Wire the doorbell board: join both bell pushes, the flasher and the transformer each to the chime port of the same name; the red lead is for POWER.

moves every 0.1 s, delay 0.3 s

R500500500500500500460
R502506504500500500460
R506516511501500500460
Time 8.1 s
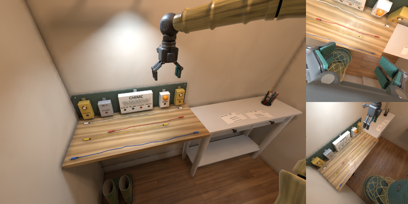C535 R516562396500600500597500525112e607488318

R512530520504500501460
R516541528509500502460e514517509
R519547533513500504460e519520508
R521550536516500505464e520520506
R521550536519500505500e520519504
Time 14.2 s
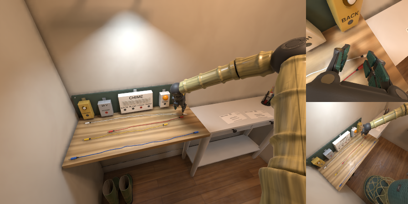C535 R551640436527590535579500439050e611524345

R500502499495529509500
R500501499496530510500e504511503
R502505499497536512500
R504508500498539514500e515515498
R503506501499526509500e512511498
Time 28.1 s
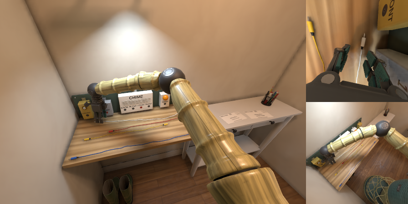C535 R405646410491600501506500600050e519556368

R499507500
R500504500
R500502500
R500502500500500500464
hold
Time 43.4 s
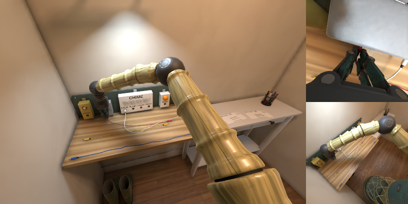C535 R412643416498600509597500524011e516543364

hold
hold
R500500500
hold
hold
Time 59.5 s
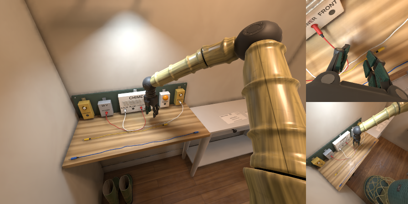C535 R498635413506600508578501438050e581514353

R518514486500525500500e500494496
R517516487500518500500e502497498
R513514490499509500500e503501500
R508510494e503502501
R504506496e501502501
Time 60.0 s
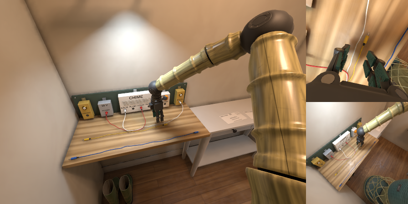C535 R508640405509600504532500405050e581508349

Re500501500
R500500500
hold
hold
hold
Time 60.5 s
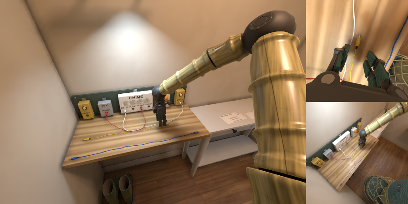C535 R513645402509600502524500403050e582509349

R502506501501500499471
R504512503501499499500
R503513503e501509506
R502511501500498500500e501508505
R501510499e498505504
R500508499e497504503
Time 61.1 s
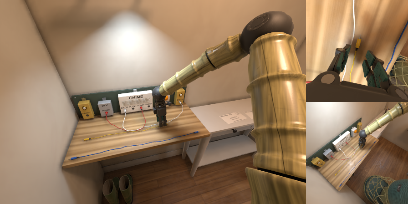C535 R514647403510599503525500403036e581510350

R499507500e498503503
R499506500e498503503
R500504500
hold
R500502500500500500490
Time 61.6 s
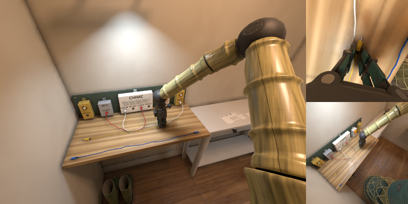C535 R514653403510599503527500404021e581513352

R500502500500500500490
R500502499500500499482
hold
hold
hold
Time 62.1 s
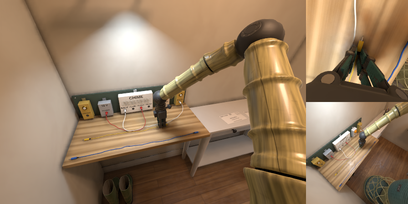C535 R514654404509600503527500404011e581514352

hold
hold
R502491503
R503480508500497500500
R505472511500486500500e519497492
R506472513500476500500e525501492
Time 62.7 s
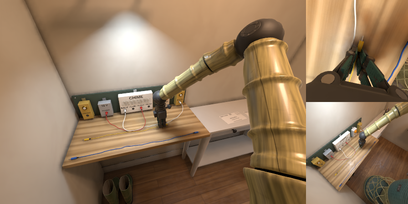C535 R514654403510599503527500404011e580513352

R508477514500471500500e525504493
R508482515500470500500e523506495
R509486515500470500500e522508497
R509488516500470500500e521511498
R511493517500470500500e520513499
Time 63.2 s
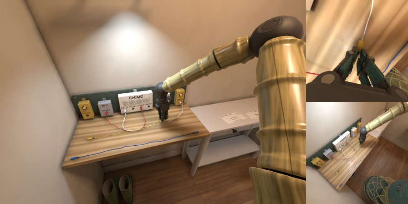C535 R517641409508599506555500417011e590512348

R512496519500469500500e519515500
R512499519500469500500e518517501
R511500519500470500500e517519502
R510502519500470500500e514519503
R509505521501470500500e510518504
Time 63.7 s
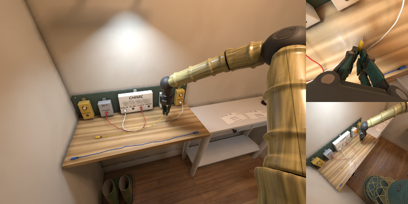C535 R523636419504600509592500460011e602519347

R507509522501474500500e506519506
R504511522501480500500e500518509
R501511517501489500500e496513508
R499508512e495508506
R498505507
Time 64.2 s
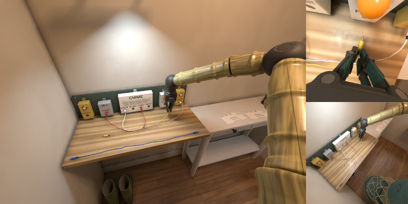C535 R529638430499600510599500514011e608529349

R498503504500500500500
hold
hold
hold
hold
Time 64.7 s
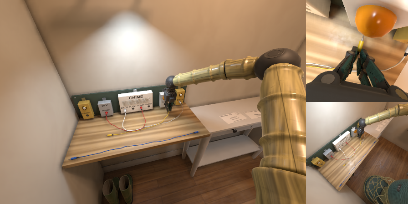C535 R529642437498599510597500524011e606534353

hold
R498500505
R496500510
R495500510
R496499507
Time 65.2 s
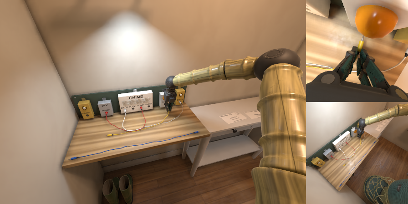C535 R529642437498599510597500524011e606534353

R498499506
R498499507
R498500508501500500500
R497500509
R497499510502500500500
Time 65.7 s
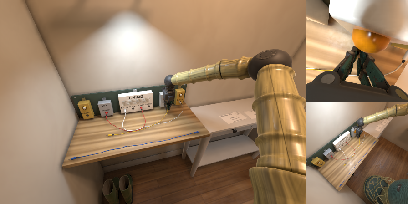C535 R527642442498599510597500524011e602535355

R497500512e497505503
R497500511
R498499509
hold
hold
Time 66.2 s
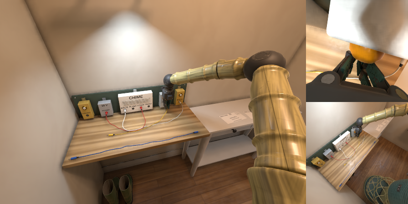C535 R526642445498600510597499524011e600536357

hold
hold
R499500503
R500500500501500500500
R500499499
hold
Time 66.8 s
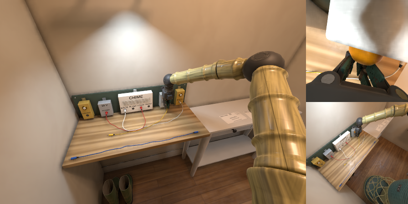C535 R526642446498600510597499524011e600536357

hold
R499499500500500500517
hold
hold
hold
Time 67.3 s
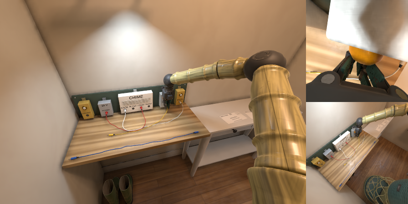C535 R526642445498599510597499524011e600536356

R500500499
hold
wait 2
R499489493
R496480486
R483476476500496500500e505485492
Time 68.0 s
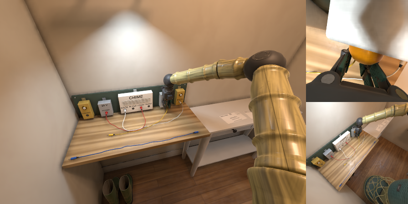C535 R526642445498599510597499524028e600536356

R469481468500492500522e499486495
R457490467500484500500e491490500
R451497467499476500500e485497505
R449500468499472500500e482500507
R450501468499470500500e481501508
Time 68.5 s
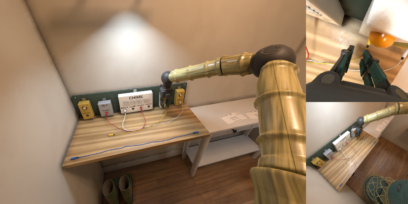C535 R519634435498599510596499530028e601530353

R451501468499469500500e480503509
R450501468499469501500e478505510
R450501468499469501500e476503509
R451500469500470500500e474505510
R451501468500470500500
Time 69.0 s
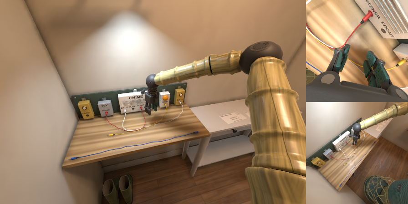C535 R492634418494600507568499573050e591529357

R452501469499470500500
R451501469499470500500e468508510
R451503469500471501500e467511510
R455509471500476501500e466510508
R461515473500483500500e466511507
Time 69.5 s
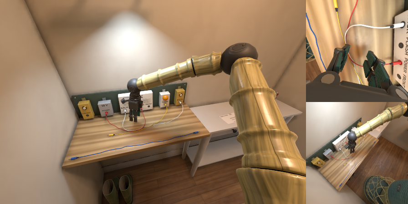C535 R465634400492600502516500599050e575531362

R469517479500490500500
R479518485500496501500
R487514491500499501500
R493510494
R496506497
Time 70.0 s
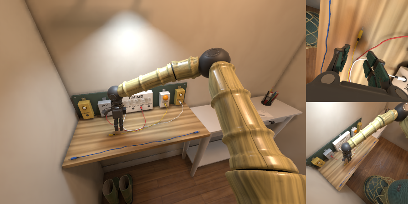C535 R443640386492600498477500597050e557536367

hold
hold
hold
hold
R497508500500504500480
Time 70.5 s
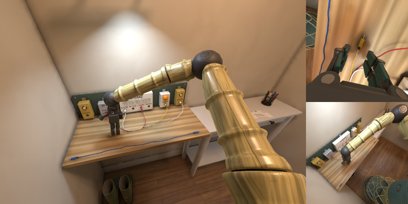C535 R438645383491600498476500597050e552538367

R494517500500507500500e492509503
R494518500499506500500
R497514501500504500500
R499510500
R499507499
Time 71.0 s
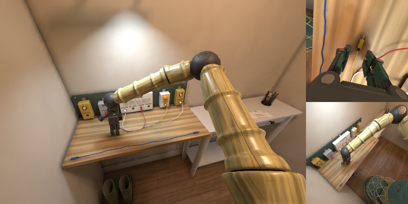C535 R437648383491600498481500598034e550540368

R500505500
hold
R500502500500500501470
hold
hold
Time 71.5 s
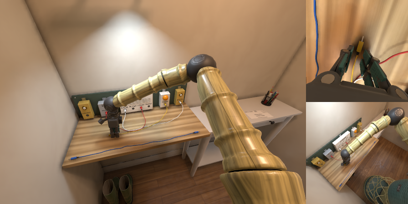C535 R436653383491600499484500599030e548542369

hold
hold
R500502500
hold
hold
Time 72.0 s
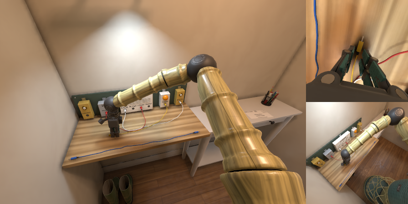C535 R436653383491600499484500599014e548542369

hold
hold
R499490504
R499478509500503499500e503492498
R499467514500512499500
R500465518500522500500
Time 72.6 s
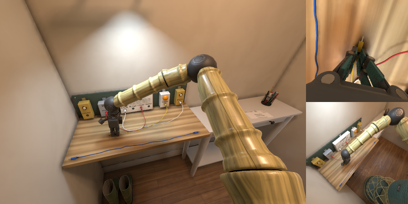C535 R436653383490600499484500599011e549542369

R503469522500527500500
R508479525500530500500e504485494
R513490527500531500500e506490496
R517497528500531500500e506491496
R521498525501531500500e506490496
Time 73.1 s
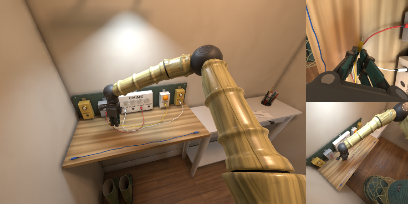C535 R438636394491600502525500597011e550532365

R525500521501531500500
R528499518500530500500
R529500515500530500500e510488494
R530502515500531499500e510489494
R529504517501530499500e507492496
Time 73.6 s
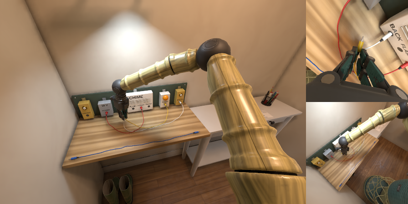C535 R448636406493599507571500571011e554527363

R523508519500523500500
R516512520500514500500
R508512517500507499500
R501510511
R498506506501500500500
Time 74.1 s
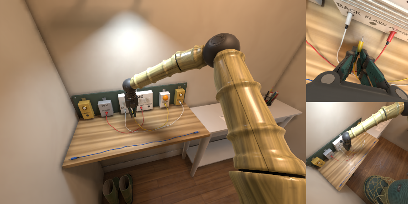C535 R463638416497600509596500528011e559523361

R499503504
R500501502
hold
R499500500
hold
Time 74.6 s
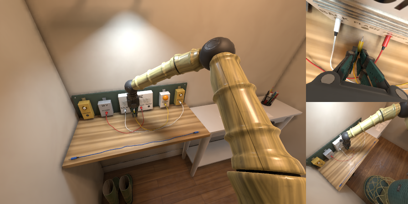C535 R464642421498599510597500524011e557526363

hold
R498500505
R496500509
R496500509
R497500507
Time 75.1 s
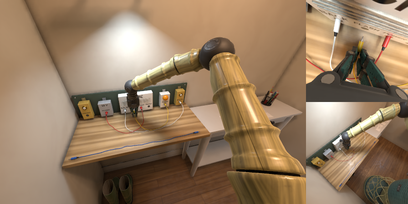C535 R464643421498599510597500524011e557527363

R498499506
R498500507e499507503
R498500508
R498500510501500500500
R498500510
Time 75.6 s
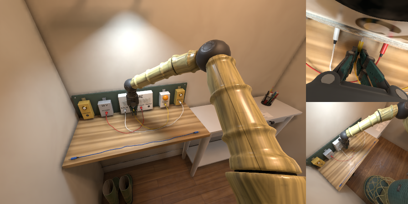C535 R462642426498599510597500524011e554529364

R497500511502500501500
R498500510
R498500509
hold
hold
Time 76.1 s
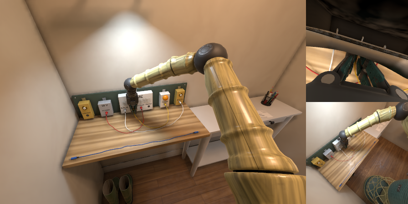C535 R461642429498600510597500524011e553531366

hold
R500500504502500500500
R501500500501500500500
hold
R500500500500500500500
R500500500
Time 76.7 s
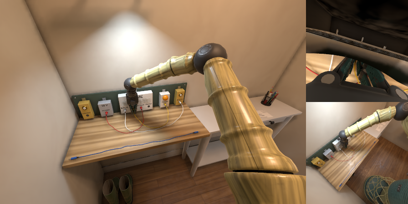C535 R461642429498600510597500524011e553531365

hold
R500500500500500500517
hold
hold
R500500499
hold
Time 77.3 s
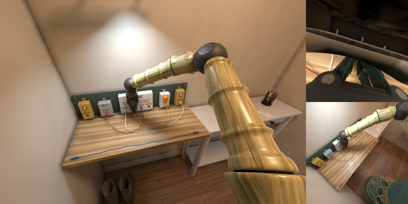C535 R461642429498599510597500524015e553531365

hold
hold
R500490493
R498480485e507486494
R489476472500497500500
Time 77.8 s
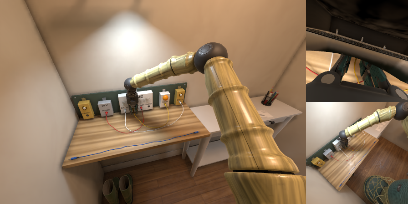C535 R461643429498600510597500524028e553531365

R479481461500491500522
R469489455500483500500e491487494
R465497454500476500500e488497499
R464501455499472500500e486502501
R464501456499470500500e485504502
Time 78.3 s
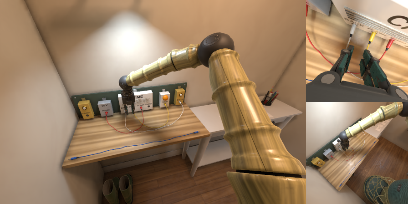C535 R455633415497599510594500533036e554523361

R464500456500469500500e484505502
R465500456500470500500e482506502
R465501456499470500500e480508502
R465501457499470500500e479509502
R465501456499470500500e476510502
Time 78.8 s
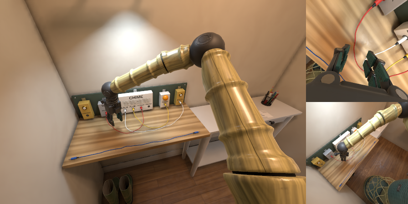C535 R434634388492599507558499581050e544523361

R465501456499470500500e475510502
R464501456500469501500e472511501
R464503456500471501500e470513500
R467509458499476500500e468514499
R471515463499483500500e468513497
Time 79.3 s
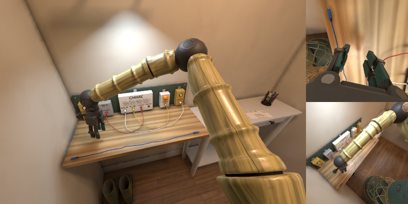C535 R414634364491600501504499600050e530528362

R478518472500490500500e474513498
R485518480500495501500e480510498
R491514487e487505498
R495511492e492505499
R497505496e496504500
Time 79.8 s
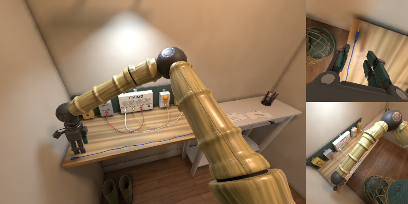C535 R401641347492600498475500597050e516534361

R499502498e498502500
hold
hold
hold
R497508499500500500480
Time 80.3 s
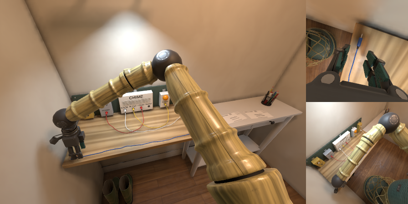C535 R398645344491600498475500597050e512536360

R494516498
R495518498e490512501
R497515499501500499500e493509501
R499511499
R500507499
R500504500
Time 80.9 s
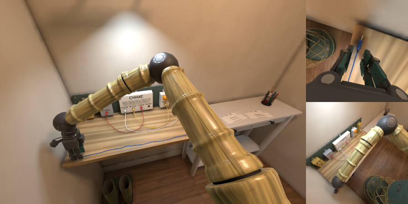C535 R397650343491600498475500597030e509539361

hold
hold
R500502500500500501490
R500502500500500501490
R500502501500500500474
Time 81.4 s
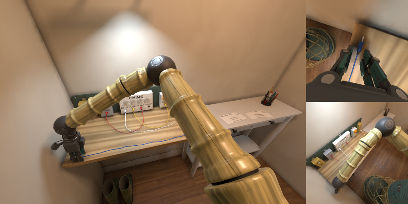C535 R396654343492600498475500597030e507541361

hold
hold
hold
hold
hold
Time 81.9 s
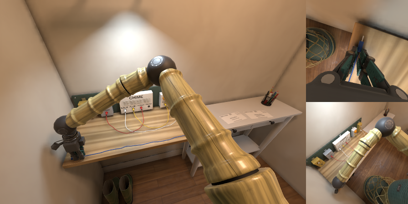C535 R396654343492600498475500597011e507541361

R499489504
R497476511500503501500
R495466519500513500500e507485497
R493466525500524500500e504483495
R491473530500530500500e499483493
R491482532500532500500e494486492
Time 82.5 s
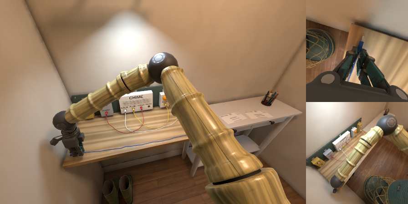C535 R396647346491600499479499598011e508538360

R491490533500533500500e490491492
R491495535500533500500e487495493
R491498535501533500500e486497493
R491499535501533500500e484499493
R491500535501533500500e482502493
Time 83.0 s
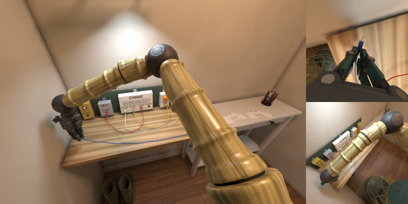C535 R391636363492600503537500593011e507531357

R491500536501533500500e481505494
R490503536500532500500e480509494
R490505536500531500500e479514495
R492510534501524500500e481518497
R492512529501515500500e484520499
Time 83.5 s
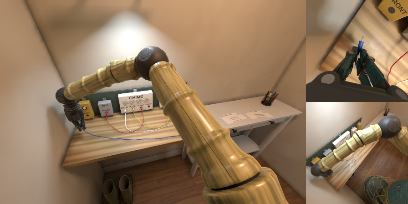C535 R386636383496600507585500553011e498532353

R495512521501507500500
R497509513
R499506507
R499503504
R499502502
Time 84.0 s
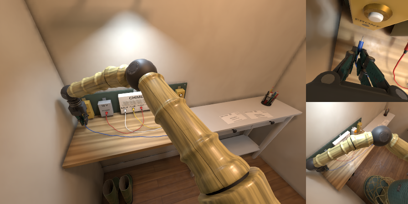C535 R382641398498600508597500524011e489542352

hold
hold
hold
hold
hold
R501500500
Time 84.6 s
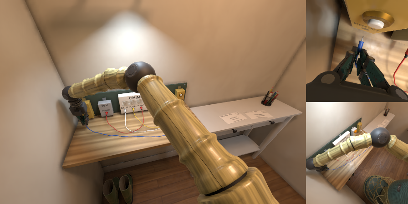C535 R382643400498600508597500524011e487544352

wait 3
R498500504
R497500508
R497500508
R497500506
R498499506
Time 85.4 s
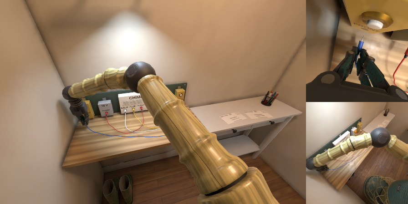C535 R382643401498600508597500524011e487545352

R498499507
R498500508501500500500
R498500509
R498500510
R498500511502500501500
